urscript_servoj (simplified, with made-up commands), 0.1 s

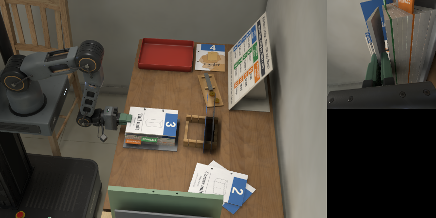R joints -2 64 132 1 -106 -90, 486 15 73, 100 2 -1, -1 0 -100, 4. Torso joints 519. Base. Camera 775 -1217 1464, -8 68 -73, 99 12 0
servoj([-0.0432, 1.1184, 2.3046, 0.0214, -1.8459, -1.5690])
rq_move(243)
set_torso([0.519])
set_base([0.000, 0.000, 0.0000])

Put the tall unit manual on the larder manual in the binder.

servoj([-0.0433, 1.0975, 2.3181, 0.0213, -1.8139, -1.5662])
rq_move(254)
